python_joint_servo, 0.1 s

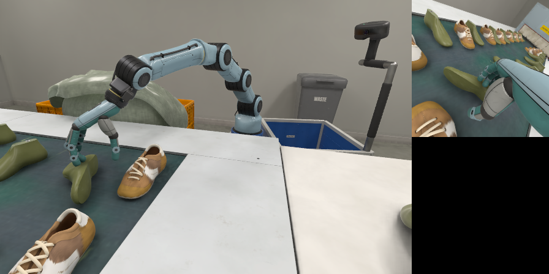R joints -58 48 5 48 -24 48 51, 793 789 67, -3 10 -99, 94 35 1, 72, tips 18 7 148, 27 102 150, 6 91 147, -15 105 145, -33 107 130. Camera 466 1352 363, 3 -93 -37, -100 -4 2
arm.servo_j([-1.013, 0.836, 0.080, 0.834, -0.422, 0.844, 0.885])
arm.gripper.move(0.072)
arm.move_thumb(0.018, 0.007, 0.148)
arm.move_index(0.027, 0.102, 0.150)
arm.move_middle(0.006, 0.091, 0.147)
arm.move_ring(-0.015, 0.105, 0.145)
arm.move_little(-0.033, 0.107, 0.130)

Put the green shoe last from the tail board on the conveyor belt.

arm.servo_j([-1.014, 0.833, 0.083, 0.847, -0.371, 0.872, 0.848])
arm.gripper.move(0.063)
arm.move_thumb(0.018, 0.006, 0.148)
arm.move_index(0.027, 0.084, 0.149)
arm.move_middle(0.004, 0.111, 0.149)
arm.move_ring(-0.014, 0.105, 0.145)
arm.move_little(-0.033, 0.108, 0.130)
